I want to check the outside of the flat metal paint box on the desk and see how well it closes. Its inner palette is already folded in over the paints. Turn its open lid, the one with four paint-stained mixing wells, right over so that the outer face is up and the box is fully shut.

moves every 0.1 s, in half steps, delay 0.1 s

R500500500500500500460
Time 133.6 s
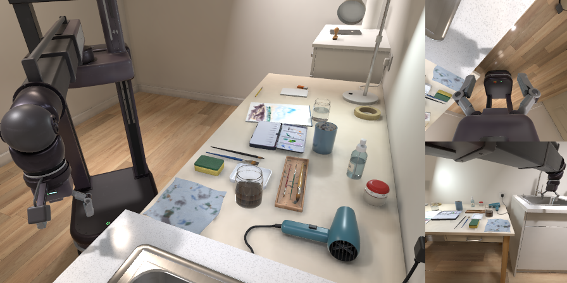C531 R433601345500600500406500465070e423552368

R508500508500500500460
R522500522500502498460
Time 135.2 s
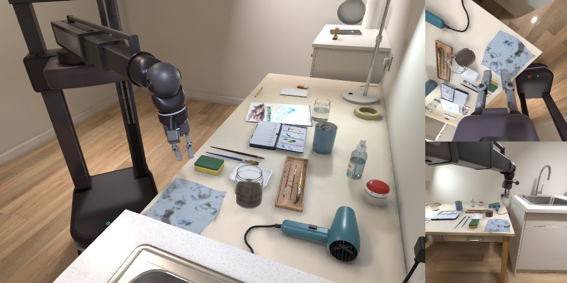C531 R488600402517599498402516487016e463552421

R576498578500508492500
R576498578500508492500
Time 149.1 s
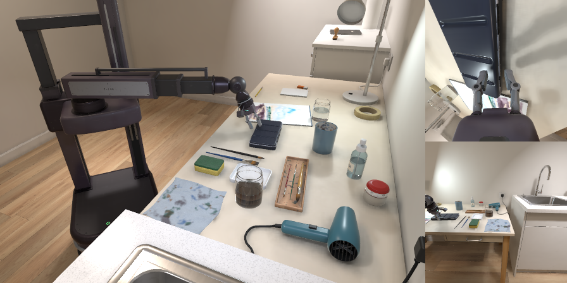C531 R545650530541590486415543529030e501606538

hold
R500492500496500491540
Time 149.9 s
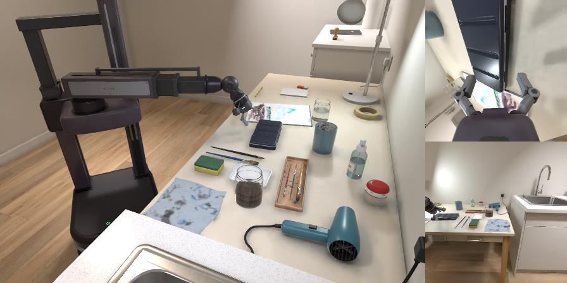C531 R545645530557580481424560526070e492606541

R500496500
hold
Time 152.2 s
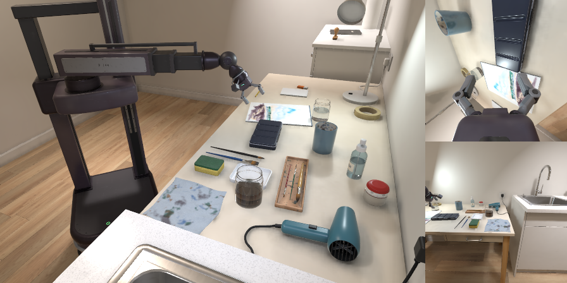C531 R545619530558579480426562526070e491581541

hold
hold
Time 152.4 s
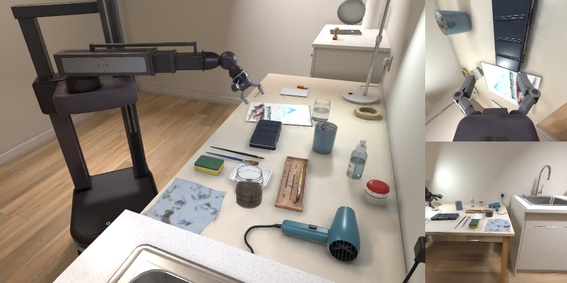C531 R545619530558579480426562526070e491581541

hold
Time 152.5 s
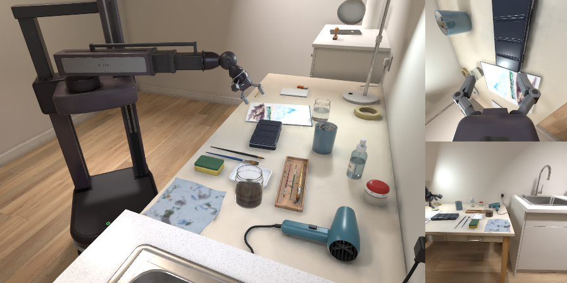C531 R545619530558579480426562526070e491581541

hold
hold
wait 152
done
